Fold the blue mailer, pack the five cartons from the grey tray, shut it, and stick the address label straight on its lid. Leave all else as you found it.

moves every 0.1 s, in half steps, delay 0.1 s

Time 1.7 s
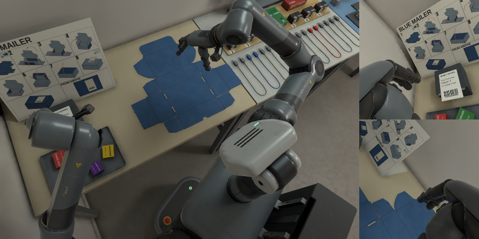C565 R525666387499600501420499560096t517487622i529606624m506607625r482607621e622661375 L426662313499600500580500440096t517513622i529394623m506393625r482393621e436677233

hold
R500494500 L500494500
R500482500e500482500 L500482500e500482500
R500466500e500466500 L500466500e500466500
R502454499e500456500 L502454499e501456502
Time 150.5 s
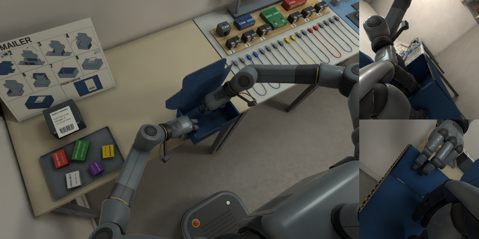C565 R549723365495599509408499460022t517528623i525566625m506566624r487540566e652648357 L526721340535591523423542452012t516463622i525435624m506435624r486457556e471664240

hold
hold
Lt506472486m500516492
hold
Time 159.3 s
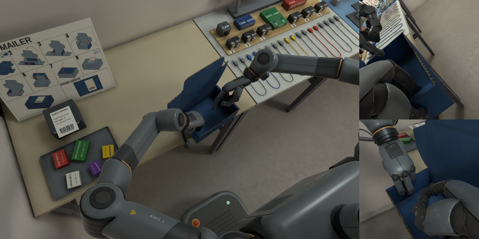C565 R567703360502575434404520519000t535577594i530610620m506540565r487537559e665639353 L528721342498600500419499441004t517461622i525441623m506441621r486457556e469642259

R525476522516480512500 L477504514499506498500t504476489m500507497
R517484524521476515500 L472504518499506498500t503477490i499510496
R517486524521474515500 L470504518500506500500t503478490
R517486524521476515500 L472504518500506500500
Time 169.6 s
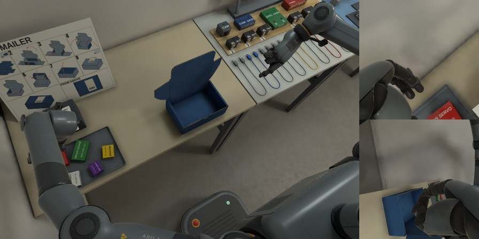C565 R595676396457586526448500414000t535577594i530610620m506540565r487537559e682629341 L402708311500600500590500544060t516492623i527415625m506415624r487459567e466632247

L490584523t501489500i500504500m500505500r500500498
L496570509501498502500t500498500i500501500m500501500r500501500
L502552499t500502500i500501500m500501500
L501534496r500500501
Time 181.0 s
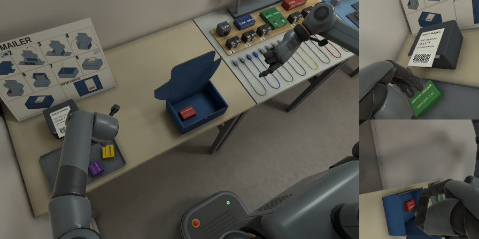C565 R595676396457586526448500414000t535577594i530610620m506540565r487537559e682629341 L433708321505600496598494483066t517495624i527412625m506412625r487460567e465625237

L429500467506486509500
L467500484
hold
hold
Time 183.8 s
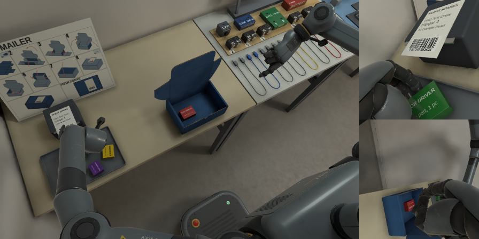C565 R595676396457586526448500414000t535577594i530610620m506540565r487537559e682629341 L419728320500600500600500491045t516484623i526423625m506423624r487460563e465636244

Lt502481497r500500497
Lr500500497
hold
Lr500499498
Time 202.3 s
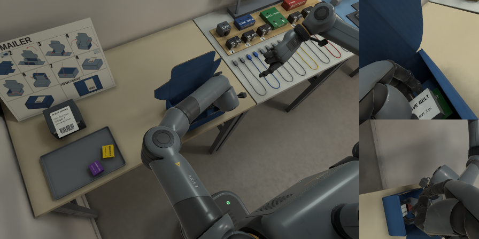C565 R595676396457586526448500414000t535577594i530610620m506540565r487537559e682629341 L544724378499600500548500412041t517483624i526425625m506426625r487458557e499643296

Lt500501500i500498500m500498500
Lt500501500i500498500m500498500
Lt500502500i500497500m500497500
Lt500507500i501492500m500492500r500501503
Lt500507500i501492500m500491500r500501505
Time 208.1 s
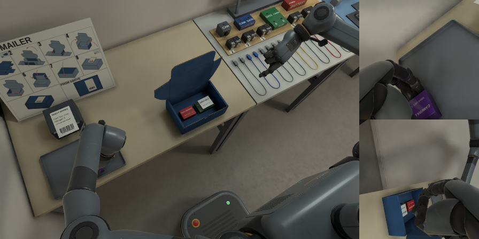C565 R595676396457586526448500414000t535577594i530610620m506540565r487537559e682629341 L436728304500600500581500559056t517489624i527416625m506417624r487460567e465637242

Lt500492500i499508500m500508500
Lt500488500i499512500m500512500
Lt500489500i499512500m500512500
Lt500490500i499513500m500512500
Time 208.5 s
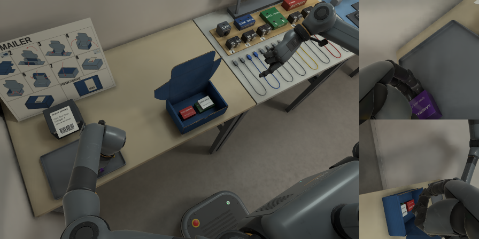C565 R595676396457586526448500414000t535577594i530610620m506540565r487537559e682629341 L436728304500600500581500559042t517482624i526424625m506425625r487460567e465637242

Lt500498499i500501499m500501499
Lt501489497i500502498m500502498r500500498
Lt502481495i500505498m500504497r500500497
Lt501482496i499508499m500507498r500500497
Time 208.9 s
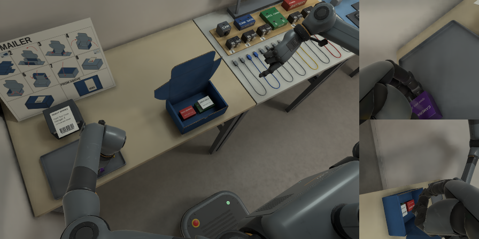C565 R595676396457586526448500414000t535577594i530610620m506540565r487537559e682629341 L436728304500600500581500559037t517481624i526428625m506428625r487460566e465637242

Lt501482496i499511498m500510497r500500497
Lr500500497
Lr500500497
Lr500500497
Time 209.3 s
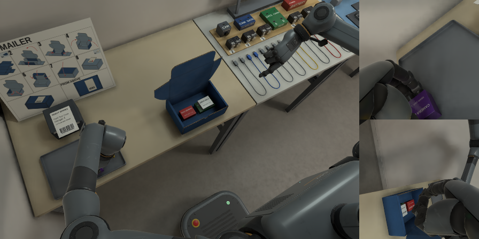C565 R595676396457586526448500414000t535577594i530610620m506540565r487537559e682629341 L436728304500600500581500559035t517479623i526428625m506428624r487460562e465637242

hold
Lr500499497
hold
L500496500
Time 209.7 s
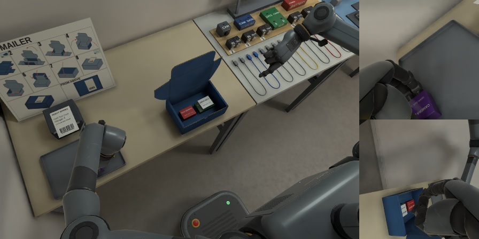C565 R595676396457586526448500414000t535577594i530610620m506540565r487537559e682629341 L436728304500600500581500559035t517479623i526428625m506428624r487459558e465637242

L500486500r500499499
L500470500
L500446500
L502432499e499464488
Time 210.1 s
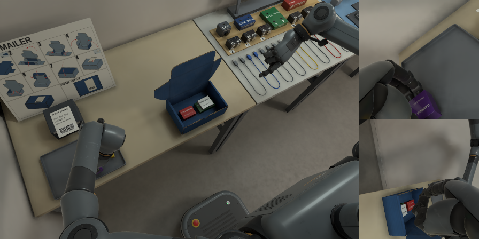C565 R595676396457586526448500414000t535577594i530610620m506540565r487537559e682629341 L436724304500600500581500559035t517479623i526428625m506428624r487458557e465635241

L500452500
hold
hold
L500502500
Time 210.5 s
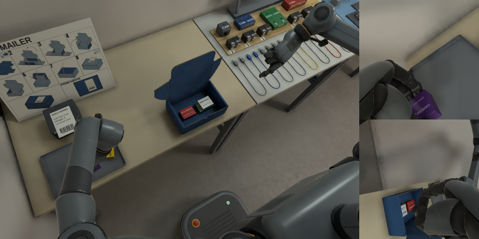C565 R595676396457586526448500414000t535577594i530610620m506540565r487537559e682629341 L436716304500600500581500559035t517479623i526428625m506428624r487458557e465630239

L505500503498502501500
L531492525498516501500
L559484549498530499500
L571482558498534499500
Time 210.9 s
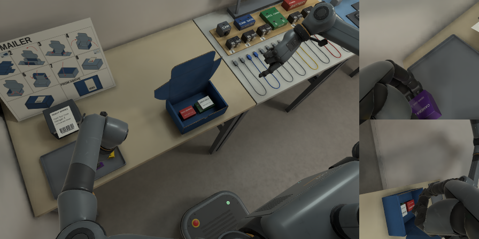C565 R595676396457586526448500414000t535577594i530610620m506540565r487537559e682629341 L441715307500600499585500552035t517479623i526428625m506428624r487458557e465630240

L574482559498534501500
L574482559498536501500
L573484557498536499500
L575484555498536499500
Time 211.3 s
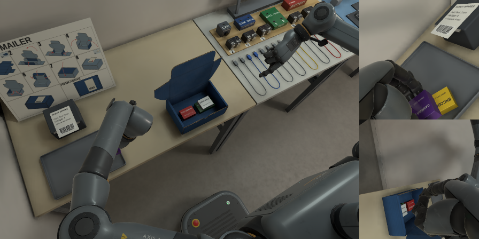C565 R595676396457586526448500414000t535577594i530610620m506540565r487537559e682629341 L457711320500600497596501528035t517479623i526428625m506428624r487458557e466629247

L576484552499536498500
L576486552499536498500
L576488550499536498500
L574488551501536498500
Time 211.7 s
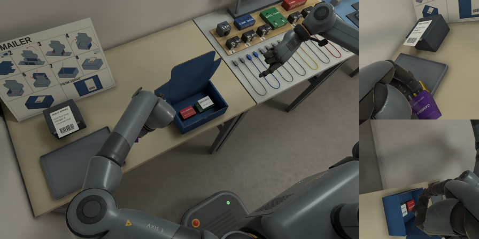C565 R595676396457586526448500414000t535577594i530610620m506540565r487537559e682629341 L473708332500600496600500501035t517479623i526428625m506428624r487458557e468629255

L571490549501536498500
L571490547499536498500
L570490545499534498500
L570492543501534498500
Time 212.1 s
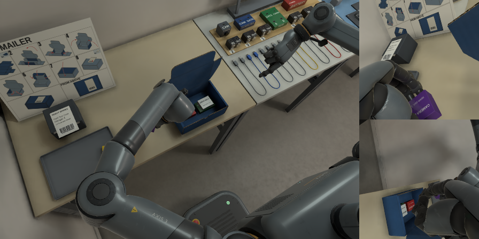C565 R595676396457586526448500414000t535577594i530610620m506540565r487537559e682629341 L489706342499600495596499474035t517479623i526428625m506428624r487458557e471629264

L568494544502536499500
L565496543502536499500
L562496539501536498500
L560498540503536497500
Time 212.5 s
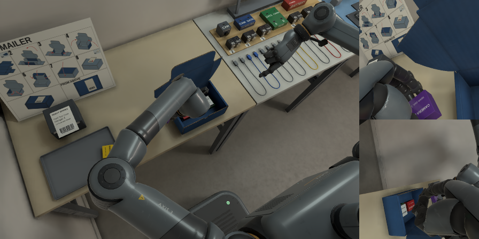C565 R595676396457586526448500414000t535577594i530610620m506540565r487537559e682629341 L503705352499600496586499449035t517479623i526428625m506428624r487458557e475630271

L558500538503536497500
L557502536503536497500
L555504535504534499500t503483497r500499500
L551508534504534499500
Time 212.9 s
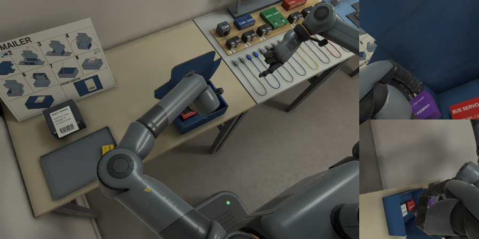C565 R595676396457586526448500414000t535577594i530610620m506540565r487537559e682629341 L516705360499600498569499428035t517479623i526428625m506428624r487458557e478630277

L547518529501534498500
L530552519501524498500
L515580508502512499500
L505570503
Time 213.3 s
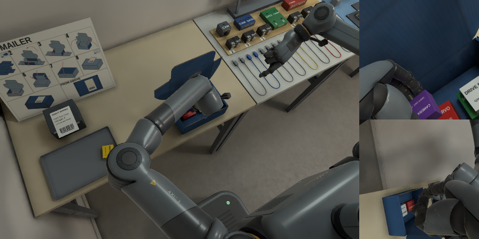C565 R595676396457586526448500414000t535577594i530610620m506540565r487537559e682629341 L525713366500600499553499415035t518480624i526428625m506429624r486457557e481634281

L500546500t501482496
L499526498
L501518498
hold
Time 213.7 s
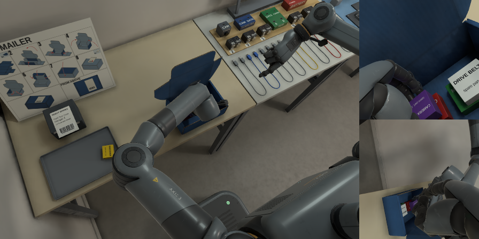C565 R595676396457586526448500414000t535577594i530610620m506540565r487537559e682629341 L525722366499600500552500415035t518480624i526428625m506429624r486457557e483640283

hold
hold
hold
Lt501486497i500507498m500507498
Lt500495499i500502499m500502499
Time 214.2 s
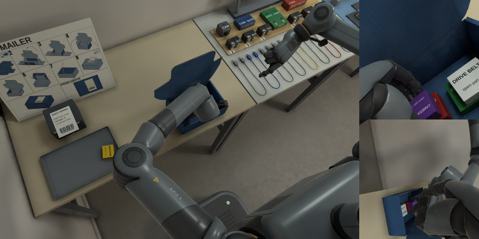C565 R595676396457586526448500414000t535577594i530610620m506540565r487537559e682629341 L525722366499600500552500415035t518480624i526428625m506429624r486457557e483640283

Lt500501500i500499500m500499500
Lt500501500i500499500m500499500
Lt500501500i500498500m500498500
Lt500502500i500498500m500498500
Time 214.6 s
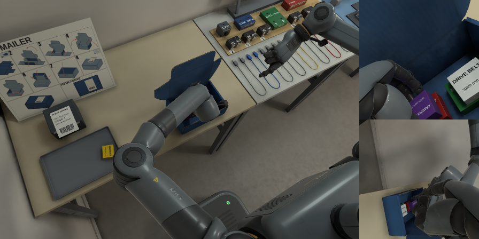C565 R595676396457586526448500414000t535577594i530610620m506540565r487537559e682629341 L525722366499600500552500415039t517482624i526427624m506427624r486457557e483640283

Lt500505500i501495500m500494500r500501501
Lt500508500i501492500m500491500r500501505
Lt500506500i501493500r500503506
Lr500502506
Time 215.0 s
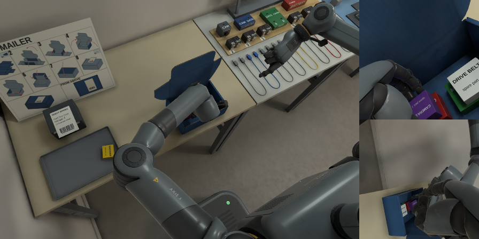C565 R595676396457586526448500414000t535577594i530610620m506540565r487537559e682629341 L525722366499600500552500415052t517488624i527420624m506419624r487458560e483640283

Lr500501505
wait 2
Lr500500501
L500498500
L500492500
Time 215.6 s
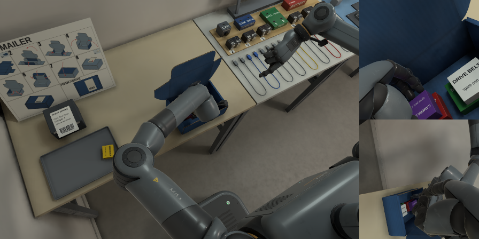C565 R595676396457586526448500414000t535577594i530610620m506540565r487537559e682629341 L525722366499600500552500415056t517490624i527418624m506417624r487460566e483640283

L500482500
L500466500
L500452500
L499446498
